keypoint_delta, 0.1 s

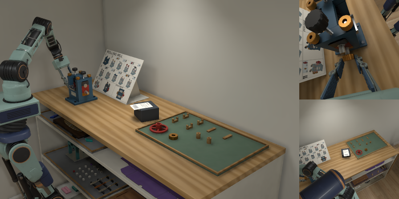R -536 744 2245, 41 88 -23, -75 19 -63, 40. Base. Camera 830, 0 36 93, 100 1 0

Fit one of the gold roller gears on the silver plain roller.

R504501494493501494507498506 B500500500
